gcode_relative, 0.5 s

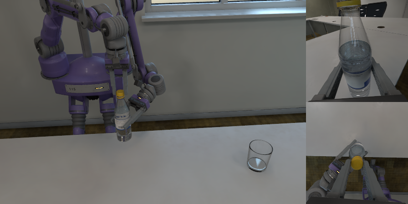R 471 209 248, 0 0 -100, -7 -100 0, 31. L 482 198 113, 68 -67 -30, -70 -71 0, 58. Camera 1373 280 768, -84 5 -54, 7 100 -2

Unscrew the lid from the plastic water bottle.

T1 G91 G1 X0.3 Y0.1 Z15.3 A-0.1 B0.2 C13.5 S24.2
T2 G91 G1 X0.0 Y0.0 Z0.0 A0.0 B0.0 C0.0 S54.5
